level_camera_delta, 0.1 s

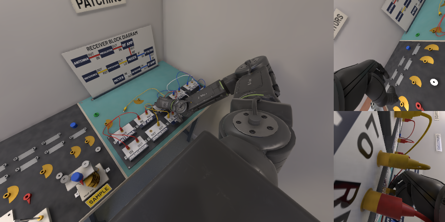R -33 556 487, -11 57 81, -99 -10 -6, 0, tips 10 36 88, 15 52 91, 6 38 52, -9 37 47, -18 35 43. L -514 389 64, -16 99 -7, 45 1 -89, 12, tips 14 -22 90, 14 -57 92, 5 -36 62, -8 -34 55, -18 -33 49. Base. Head -42 53. Camera 1444, 0 80 60, 100 0 0

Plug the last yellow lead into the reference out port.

R500507501499500499501t510523479i509467472m500499501r500499499l500500500 L499500501500500500501t500500500i500500500m500500500r500500500l501500500 B500500500
